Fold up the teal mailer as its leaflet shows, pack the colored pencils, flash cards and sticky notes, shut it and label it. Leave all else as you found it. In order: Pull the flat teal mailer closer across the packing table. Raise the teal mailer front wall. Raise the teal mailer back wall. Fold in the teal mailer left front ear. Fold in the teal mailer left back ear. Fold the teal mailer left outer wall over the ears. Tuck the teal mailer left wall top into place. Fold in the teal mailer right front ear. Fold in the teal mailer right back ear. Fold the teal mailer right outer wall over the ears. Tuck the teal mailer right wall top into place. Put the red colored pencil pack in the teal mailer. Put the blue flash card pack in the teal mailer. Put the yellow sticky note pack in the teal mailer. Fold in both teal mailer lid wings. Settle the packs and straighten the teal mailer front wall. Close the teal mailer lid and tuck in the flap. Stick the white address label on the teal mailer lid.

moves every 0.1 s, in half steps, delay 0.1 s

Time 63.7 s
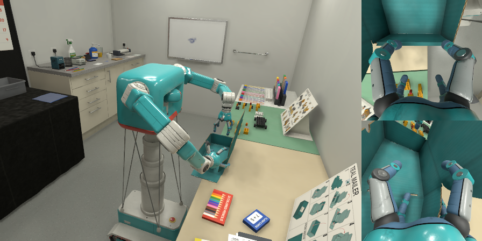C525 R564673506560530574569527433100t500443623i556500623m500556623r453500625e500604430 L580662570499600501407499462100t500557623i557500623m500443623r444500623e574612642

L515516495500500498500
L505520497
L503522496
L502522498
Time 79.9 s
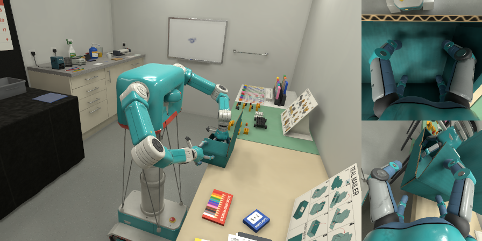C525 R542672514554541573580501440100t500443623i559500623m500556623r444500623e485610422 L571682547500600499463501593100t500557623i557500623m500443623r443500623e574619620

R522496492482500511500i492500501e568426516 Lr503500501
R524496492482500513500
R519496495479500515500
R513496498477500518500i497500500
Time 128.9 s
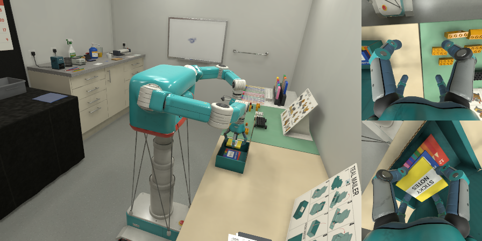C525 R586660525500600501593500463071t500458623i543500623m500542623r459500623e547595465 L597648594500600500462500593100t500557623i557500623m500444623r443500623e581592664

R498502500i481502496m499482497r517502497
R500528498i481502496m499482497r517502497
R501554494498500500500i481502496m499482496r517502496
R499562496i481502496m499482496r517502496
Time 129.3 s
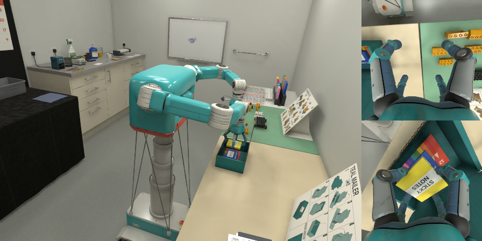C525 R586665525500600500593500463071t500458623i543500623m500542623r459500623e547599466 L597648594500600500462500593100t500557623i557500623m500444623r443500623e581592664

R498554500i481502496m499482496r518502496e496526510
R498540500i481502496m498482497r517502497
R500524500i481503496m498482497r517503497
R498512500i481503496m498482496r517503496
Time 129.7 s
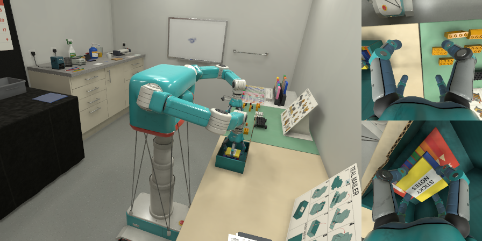C525 R586676524500600500593500463071t500458623i543500623m500542623r459500623e546604468 L597648594500600500462500593100t500557623i557500623m500444623r443500623e581591664

Ri481503496m498482496r518503496
R498498500500502500500i482503497m498482497r518503497
Ri481503497m498482497r517503497
Ri481503496m498482496r517503497
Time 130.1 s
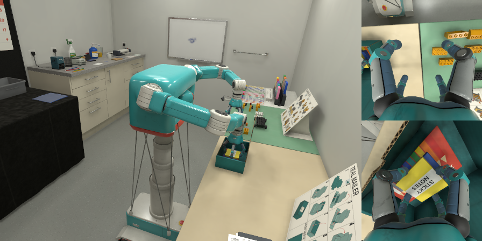C525 R586677524500600500593500462071t500458623i543500623m500542623r459500623e546604468 L597648594500600500462500593100t500557623i557500623m500444623r443500623e581591664

Rt500508499i486502498m499486498r513502498
Rt500503500i495501500m500495500r504501500
Rt500499500i501500500m500501500r499500500
Rt500498500i502500500m500502500r498500500
Rt500497500i503500500m500503500r497500500
Rt500496500i504500500m500504500r496500500
Rt500492500i509500500m500508500r491500500
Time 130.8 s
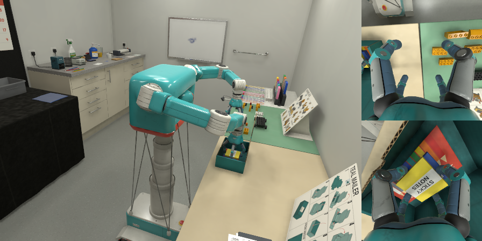C525 R586677524500600500593500462078t500454623i545500623m500546623r455500623e546604468 L597648594500600500462500593100t500557623i557500623m500444623r443500623e581591664

Ri510500500
Ri510500500
Ri503500500
R498490502i499500500r499500500
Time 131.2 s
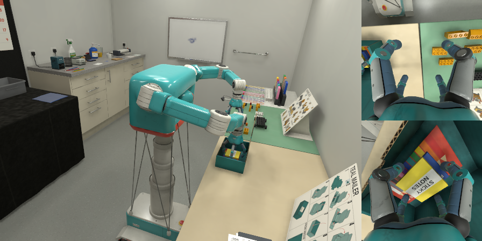C525 R586677524500600500593500462091t500448623i555500623m500552623r448500623e546604468 L597648594500600500462500593100t500557623i557500623m500444623r443500623e581591664

R498460502i497500500
R494430497
R480418474
R464416449
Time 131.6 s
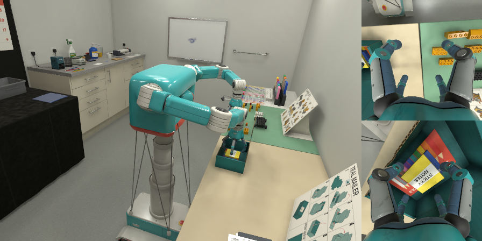C525 R584665522500600500593500462091t500448623i553500623m500552623r448500623e546597463 L597648594500600500462500593100t500557623i557500623m500444623r443500623e581591664

R458416428e472444414
R458416414
R463426419
R470440430
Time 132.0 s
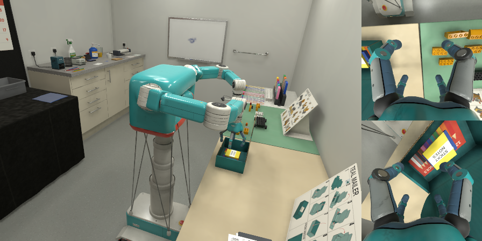C525 R575647505501600500593500462091t500448623i553500623m500552623r448500623e538586444 L597648594500600500462500593100t500557623i557500623m500444623r443500623e581592664

R483466460
R494490489
hold
hold
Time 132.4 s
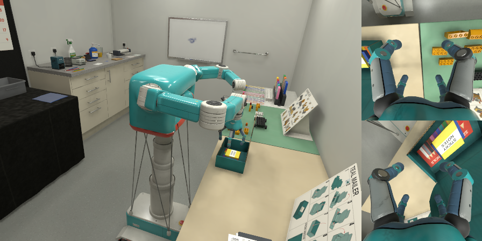C525 R573643500500600500593500462091t500448623i553500623m500552623r448500623e535584439 L597648594500600500462500593100t500557623i557500623m500444623r443500623e581592664

R498498500
hold
R497492493502484498500t500508500i492500500m500492500r509500500 L504486489496514501500t500492500i492500500m500510500r508500500
R496482479507458497500t500512500i488500500m500488500r512500500 L515466470489538504500t500489500i488500500m500513500r512500500
R492472464511436494500i488500500m500488500r512500500 L525450451485558505500t500490500i489500500m500513500r512500500
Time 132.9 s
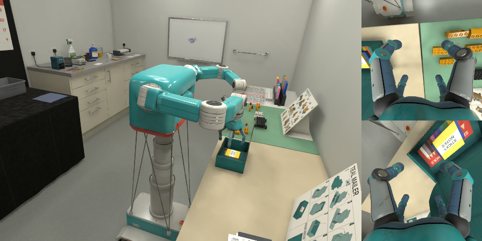C525 R573643499501600501596500471085t500451623i549500623m500549623r451500623e533583437 L598646592500600498470502595092t500553623i554500623m500448623r447500623e582591663

R491468456514420490500t500507500i488500500m500488500r512500500 L531438438479574504500t500493500i488500500m500513500r512500500
R492466452514410488500t500509500i488500500m500488500r512500500 L534438433475580502500t500496500i488500500m500512500r512500500
R494466452515404484500t500511500i488500500m500488500r512500500e449494453 L534446433474578499500t500496500i488500500m500512500r512500500
R501468458514402480500t500512500i488500500m500488500r512500500e454494460 L532462434474574498500t500494500i488500500m500512500r512500500
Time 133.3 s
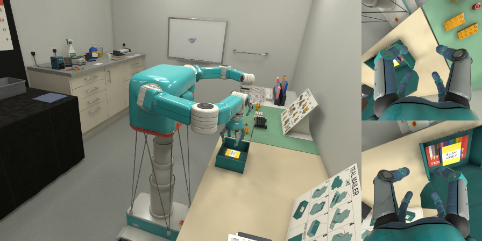C525 R572636489504599513594492532059t500463623i535500623m500535623r465500623e522583426 L605634578492598484524518595068t500544623i540500623m500463623r461500623e588591653

R510476463512402476500t500512500i488500500m500488500r512500500 L531480440477566494500t500488500i488500500m500511500r512500500
R523484472511404473500t500511500i492500500m500494500r505500500 L530494442477558492500t500488500i487500500m500511500r512500500
R536492480511404471500t500505500i494500500m500494500r505500500 L530498442477554492500t500488500i489500500m500504500r511500500
R549496486510406467500t500502500i498500500m500498500r502500500 L530498444479550490500t500488500i494500500m500505500r506500500
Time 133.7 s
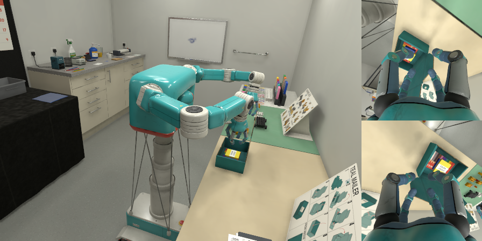C525 R575632482507596526547473584034t500477623i524500623m500524623r476500623e516586422 L612630564485595472566531569044t500532623i526500624m500475623r474500623e592595643

R560498492509406461500t500506498i489500496m500488496r512500496 L527498448479544490500t500496499i495500498m500504499r505500498
R560498496508414463500t500502500i498500500m500498500r503500500 L522500457483536491500t500488495i481500491m500520492r519500491
R551500499506426466500t500506498i491500497m500491497r508500497e521518518 L516500466485530491500t500496500i498500500m500502500r502500500
R535498500502450474500t500499501i503500501m500503501r497500501 L510498475489520494500t500488496i486500494m500513494r514500494
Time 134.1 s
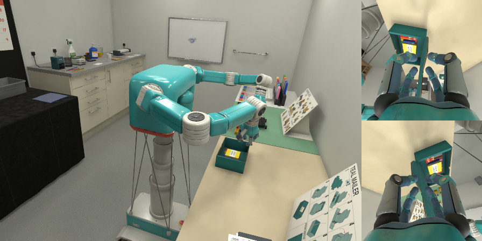C525 R588632480510592539477464591023t500481622i518500622m500517622r482500622e521592425 L618631553480591464585534540022t500521621i514500620m500485620r486500620e594598634

R512496500500478488500i503500501m500503501r497500501 L504496490t500503503i508500504m500493504r492500504
Lt500502502
hold
R498498500
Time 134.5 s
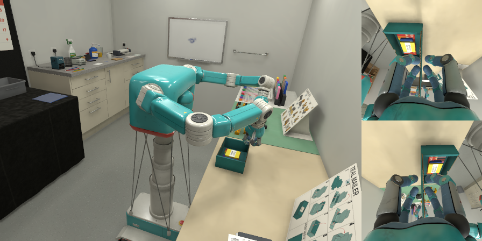C525 R591632480511591541460466585026t500480623i520500623m500519623r480500623e522592426 L619630550480590462588534534024t500520623i517500622m500483622r483500622e594598632

Lt500502500i503500500m500496500r496500500
Lm500497500r497500500
Lt500501500i502500500
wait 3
R499518508500500498500 L493518495500500498500
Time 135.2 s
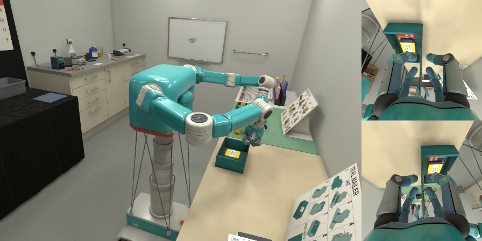C525 R591632480511591541460467585026t500480623i520500623m500520623r480500623e522592426 L619630551480590462588534534030t500522623i522500623m500478623r478500623e594598632

R497538516499500496500 L487540492499500496500
R497548520499498496500 L484550489499498496500
R497544520499502496500 L485546491499494496500
R496528513500514500500 L487528496500482500500
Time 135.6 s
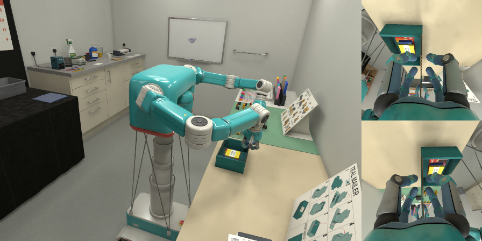C525 R591640483513591540459468585026t500480623i520500623m500520623r480500623e521597426 L617639549482591462588532535030t500522623i522500623m500478623r478500623e593604633

R495508507503530507500 L490510500503466507500e495502515
R491500503505554515500 L493500503505444515500e497494516
R489498504508574522500 L489496502506428521500
R484498509507578516500 L484496501504426515500
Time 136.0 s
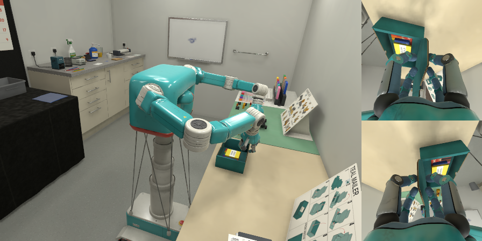C525 R590643484518591538489464593026t500480623i520500623m500520623r480500623e520597425 L615642548488591459569537562030t500522623i522500623m500478623r478500623e592604637

R481496515503576507500 L479496502501430506500
R479496519502576502500 L473498501500430502500
R480496519502574502500 L472498497500428502500
R486496522504576503500 L471496491500424502500
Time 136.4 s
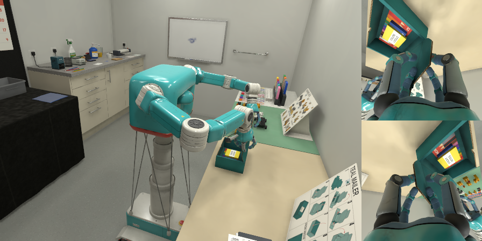C525 R587643487533591525543462582027t500479623i520500623m500520623r480500623e518596423 L611642549506591459526539589031t500523624i522500623m500478623r478500623e591604641

R487498526504578503500 L471496489497422504500
R489498529504580501500 L472496485497422504500t500498499
R493498529504580501500e545504542 L475498481498420502500
R497498528504578501500t500502499 L478496476498422502500t500497499
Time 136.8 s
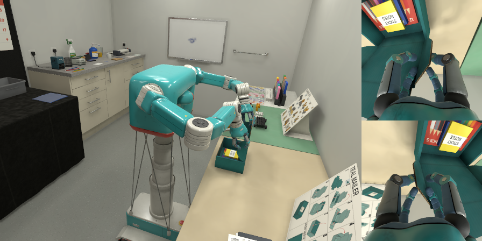C525 R585643492542591505581460544028t500479624i520500623m500520623r480500623e525597430 L606642547526591467472540587030t500523624i522500623m500479623r478500623e593606634

R501498529504576501500 L482496477498426502500
R505498529504574503500 L486496475498426502500
R508496526502568502500 L490496474498430502500m500497501e506496428
R507496519502552500500 L494496479498448500500e508478444
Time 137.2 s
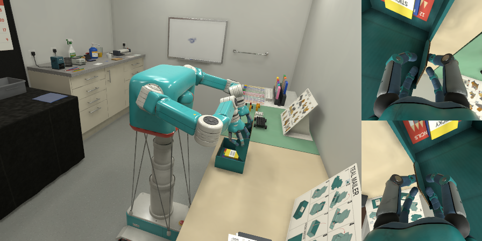C525 R586643497539591485591460493027t500480623i520500623m500520623r480500623e535599442 L603642542539591484429540558027t500521623i522500623m500480623r478500623e594608619

R504498513500532498500 L496496487500468500500m500496501e504484466
Lt500501500
R498498500500496502500 L498496500502506500500
R495498493495464505500 L501498508506536499500m500497501
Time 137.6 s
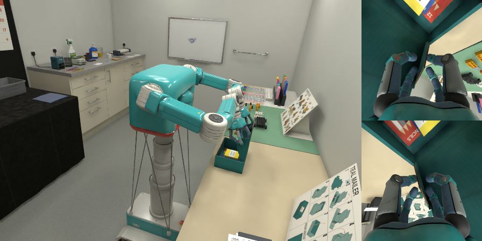C525 R587643499536591478588459476026t500481623i520500623m500520623r480500623e538600446 L603642540541591492419540543029t500521623i522500623m500478623r478500623e595605615

R492496488491442507500 L504496515510558500500t500501500
R493496491493458505500t500499501 L502496511508542499500
R498498498498484502500 L499498504m500501499
R500498500 Lm500502499
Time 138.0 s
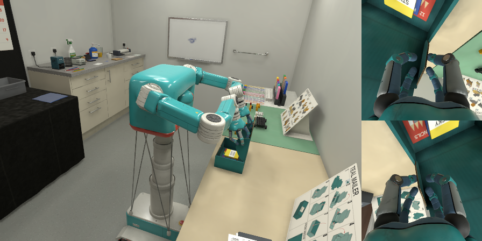C525 R586643498538591485593462505027t500480623i520500623m500520623r480500623e535598441 L603642542538591485436538567033t500522623i522500623m500476624r478500623e595603621

L498498500500500500500
R498496500498494500500 L498496502502506500500
R493496491494460501500 L502496511507540497500
R491496482487424502500 L507496519511576494500
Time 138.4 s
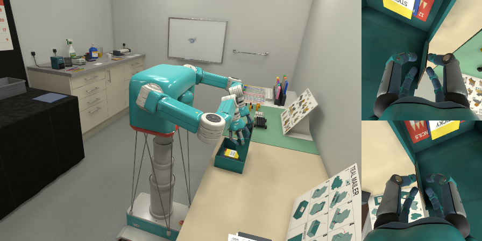C525 R586643497539591486592463511028t500479624i520500623m500520623r480500623e533597439 L603642542537591484441537572031t500522623i522500623m500478623r478500623e595602623

R491496480486416500500 L506494521510586492500
R495494481490422498500t500501499 L509494518507578493500
R499492480494430499500 L514492515505570495500
R501490480496440499500e469478468 L514490513503560496500
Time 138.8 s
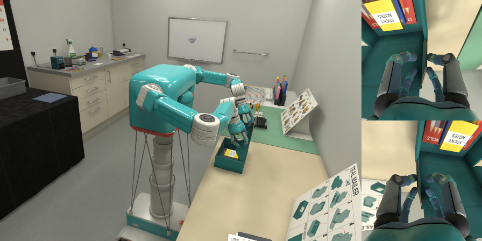C525 R585642493542591503569466564027t500480623i520500623m500520623r480500623e525594429 L605641546529591469495533594031t500522623i522500623m500478623r478500623e594598636

R497480483498458500500e474478475 L510480514500542498500
R492466488498478500500 L502468514500522500500
R487454492500488500500 L495454515500512500500
R485450493502496500500 L493450515500506502500
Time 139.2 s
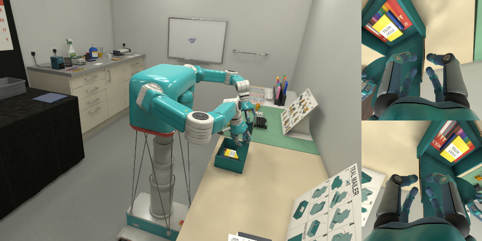C525 R584637490540591512549467581027t500480623i520500623m500520623r480500623e520589424 L607636549520591463521533592031t500522623i522500623m500478623r478500623e592594641

R488466488514508502500 L501466518493500507500
R494488479530522505500 L511488520485496514500
R499502469549540511500 L518502523477494525500
R502504464564552517500 L522506524468490533500
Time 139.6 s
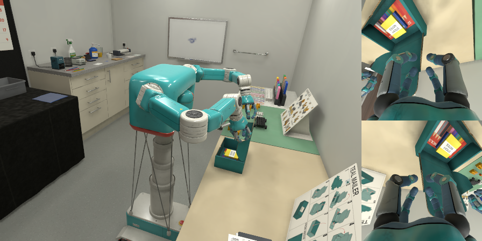C525 R582632488540590520555459573027t500480623i520500623m500520623r480500623e515588421 L607631552515589458519539590031t500522623i522500623m500478623r478500623e591593646

R502506466573558523500 L524508524463488536500
R503506470574560527500 L523508520465490537500
R504510474573556535500e454538484 L520510516467490537500
R506512479574550539500e465542492 L516512511467490539500
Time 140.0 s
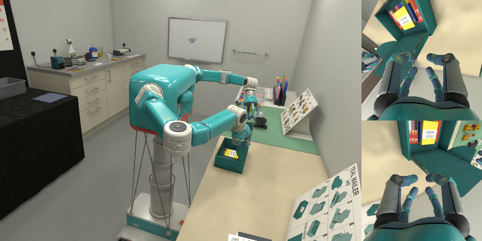C525 R583634480541576551585448509027t500480623i520500623m500520623r480500623e500599414 L613633556494576435496565576031t500522623i522500623m500478623r478500623e584602657

R508514487574546543500e474552499 L511516504467492539500
R507516495573542547500e483558507 L507518497467494539500
R506522501574536551500e488560512 L505522495468496541500
R506524503576530556500 L503526494468498543500
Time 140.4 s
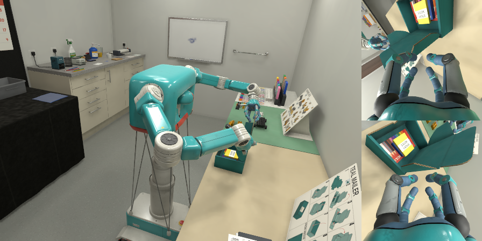C525 R585637478540553575590490458027t500480623i520500623m500520623r480500623e495611415 L615636557478553418470576557031t500522623i522500623m500478623r478500623e581615656

R506524503573524559500 L499526494470498544500
R505524505571520561500 L497526491472500542500
R503522507562514553500 L497522491475502536500
R501518504549508543500e503554531 L497518493479502529500
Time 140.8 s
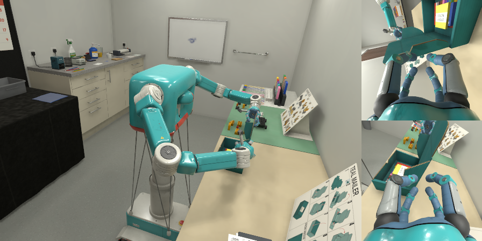C525 R586642479538525589572553455027t500480623i520500623m500520623r480500623e495624420 L616641555466524409445573540031t500522623i522500623m500478623r478500623e578628649

R501508504528502523500e502534521 L498508498489500516500
Re501514508 L498502500497500506500
R498496502500500500500
hold
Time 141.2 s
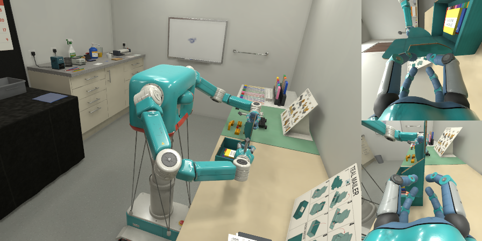C525 R587644480537514592562570465027t500480623i520500623m500520623r480500623e495629423 L616643554463514408438570535031t500522623i522500623m500478623r478500623e577631647

hold
hold
R502502514500500502500t500491500i509500500m500509500r491500500 L495502485t500509500i509500500m500491500r491500500e505496495
R505508529502502502500t500488500i512500500m500512500r488500500 L489506470502502502500t500510500i510500500r490500500
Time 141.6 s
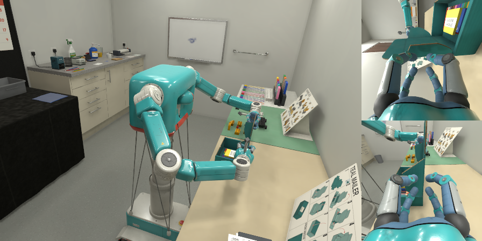C525 R587645481537514592561571465029t500479623i521500623m500521623r479500623e496629423 L615644553463514408438570536033t500524623i523500623m500477623r477500623e578630647

R508510538502502502500 L486506463
R510508538r494500500 L487504459
R512500539 L484500461500500502500i503500500m500498500
R512498539i501500500 L483498460
